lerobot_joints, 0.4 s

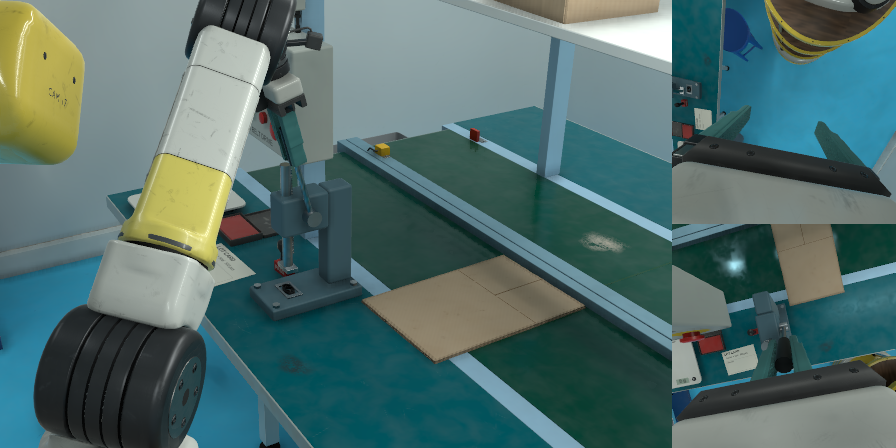R joints 44 39 20 63 -36 71 -110, 604 -597 296, 0 -26 -97, -100 0 0, 22. L joints -37 19 -4 71 -6 95 33, 508 -73 517, 0 0 -100, 0 100 0, 110. Camera -578 2 827, 78 -45 -44, -50 -87 0
{"right_j1.pos": 43.7, "right_j2.pos": 38.7, "right_j3.pos": 20.5, "right_j4.pos": 62.9, "right_j5.pos": -35.6, "right_j6.pos": 70.9, "right_j7.pos": -109.7, "right_grip.pos": 20, "left_j1.pos": -37.5, "left_j2.pos": 19.4, "left_j3.pos": -4.1, "left_j4.pos": 71.0, "left_j5.pos": -6.3, "left_j6.pos": 94.7, "left_j7.pos": 33.3, "left_grip.pos": 100}

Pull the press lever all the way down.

{"right_j1.pos": 41.2, "right_j2.pos": 35.7, "right_j3.pos": 19.4, "right_j4.pos": 71.2, "right_j5.pos": -42.6, "right_j6.pos": 65.8, "right_j7.pos": -101.6, "right_grip.pos": 0, "left_j1.pos": -37.5, "left_j2.pos": 19.4, "left_j3.pos": -4.1, "left_j4.pos": 70.9, "left_j5.pos": -6.3, "left_j6.pos": 94.7, "left_j7.pos": 33.3, "left_grip.pos": 100}
